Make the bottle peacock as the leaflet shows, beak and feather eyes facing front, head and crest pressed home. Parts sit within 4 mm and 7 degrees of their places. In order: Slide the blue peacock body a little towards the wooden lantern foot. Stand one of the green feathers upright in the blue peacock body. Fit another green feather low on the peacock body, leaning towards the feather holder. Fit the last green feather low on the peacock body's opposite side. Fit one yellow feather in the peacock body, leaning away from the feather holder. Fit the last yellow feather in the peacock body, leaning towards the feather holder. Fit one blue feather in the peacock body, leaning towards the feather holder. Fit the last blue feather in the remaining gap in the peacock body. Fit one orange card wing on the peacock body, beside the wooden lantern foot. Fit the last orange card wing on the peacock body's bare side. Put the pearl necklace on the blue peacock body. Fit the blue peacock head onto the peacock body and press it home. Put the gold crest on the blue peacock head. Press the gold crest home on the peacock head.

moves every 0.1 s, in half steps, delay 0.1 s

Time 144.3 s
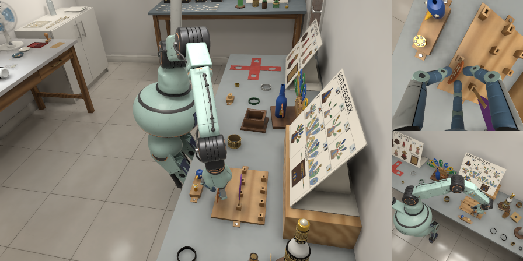C536 R505704440507596526597499475026t500479646i518510646m482510646e491591493

R498502498t500504500i496498500m503498500
Rt500503501m502499501
Rt500502501i499499502m501500502
Rt500504501i497498501m503499501
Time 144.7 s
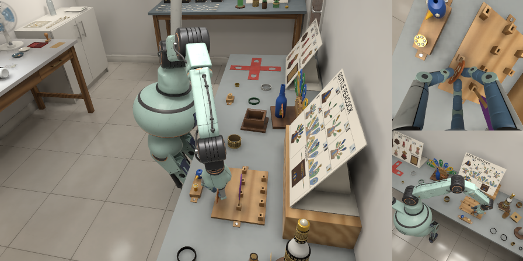C536 R505704440507596526597499475016t500484647i514508646m486508646e491591493

Rt500505500i496498500m504498500
Rt500505500i495497500m505497500
Rt500506500i495497500m505497500
Rt500501500i495497500m505497500
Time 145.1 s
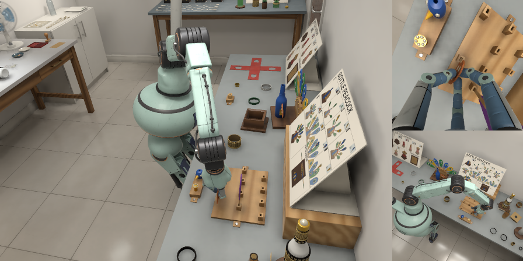C536 R505704440507596526597499475006t500489647i509506647m490506647e491591493

Ri500500499m505497499
Rt500504498i497497498m503498498
Rt500511495i490493494m508494494
Rt500517492i483489489m514490490
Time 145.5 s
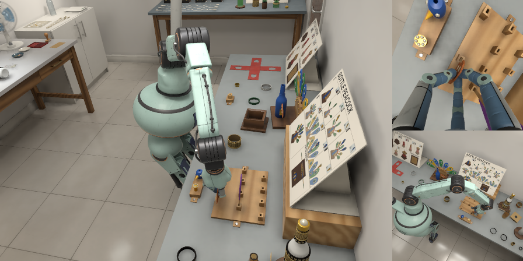C536 R505704440507596526597499475003t500489647i508505647m493505647e491591493

Rt500519490i480487486m518488487
R500498500t500518490i482487487m518488487
R500486500
R500470500t500517490
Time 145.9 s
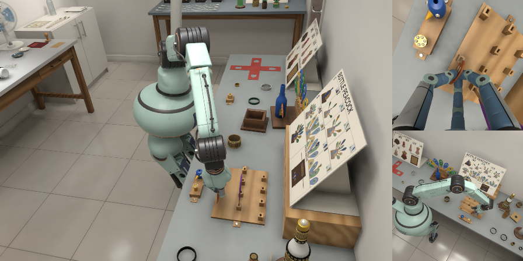C536 R505703440507596526597499475000t500491647i505505646m494505646e491591493

R500452500
R500438502
R504432510500498498500
R507434518498492498500
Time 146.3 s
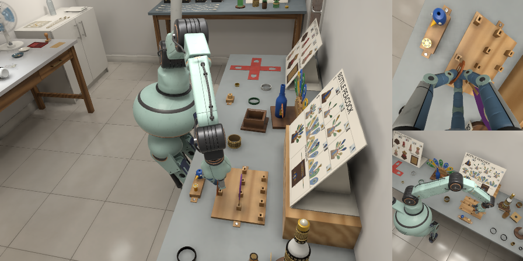C536 R505692440507596526597499476000t500491647i505505646m494505646e490585496

R511448526496484496500
R513464530496476494500
R515476534494468494500
R517480537494464494500i484486487m518488486
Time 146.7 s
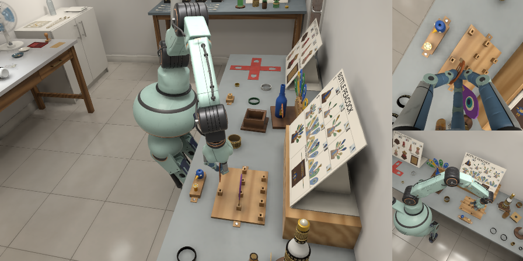C536 R508682447507597523600494493000t500491647i505505646m494505646e491573505

R519482543494464494500
R521484547494464494500
R523484549492464492500
R520486551492464494500
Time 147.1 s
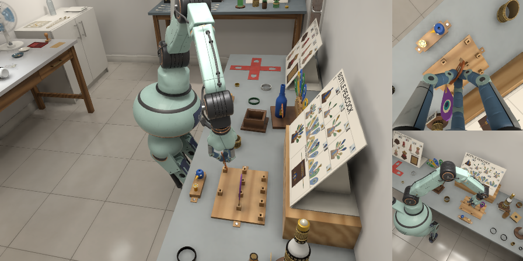C536 R511679455506598520598490517000t500491647i505504646m494505646e493567511

R522488553494464494500
R524488557494464494500
R524488559494462496500
R526490561492462496500
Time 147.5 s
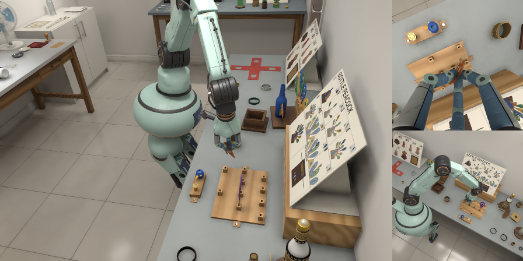C536 R516676467506598516589488543000t500491647i505504646m494505646e495560521

R528492561492464496500
R526492563494464496500
R526492563494464496500
R528494565494464496500
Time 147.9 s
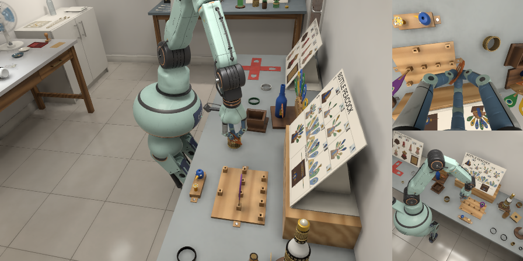C536 R522674480505599512573488567000t500491647i505504646m494505646e496553531

R528494567494464498500
R528496567494464498500
R528496567494464498500
R528498567496464498500i485485487
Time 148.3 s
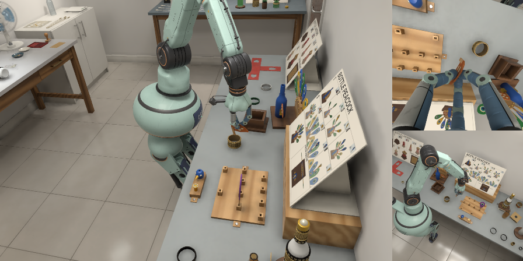C536 R528673495504600508552491585000t500491647i505504646m494505646e497548542

R530498569496462498500
R530498571494462498500
R530498571494464498500
R530500571494464500500
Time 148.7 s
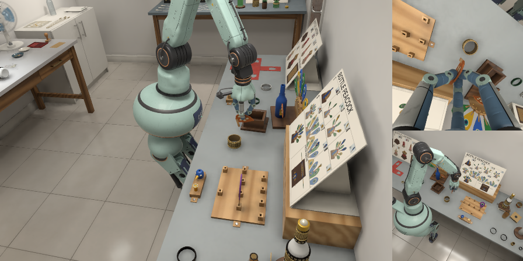C536 R536673512503600504523496597000t500491647i506504646m495505646e496545554

R530500569494462500500
R532500569496462500500
R532500569496464500500
R532502569496464500500
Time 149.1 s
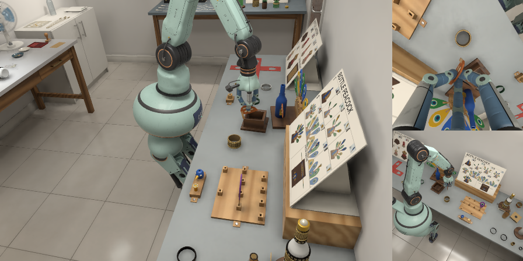C536 R542673525502600500499500600000t500491647i506504646m495505646e496543559

R530502567496464502500
R532502567494462502500
R532502567494462502500
R532502565496464502500
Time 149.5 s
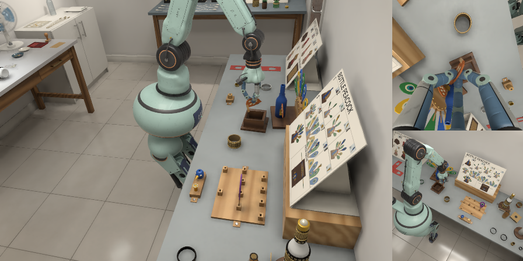C536 R549673539501600496471504596000t500491647i506504646m495505646e497543564

R534504563496464502500
R534506563496464502500
R534506561496464504500
R534506559496464504500
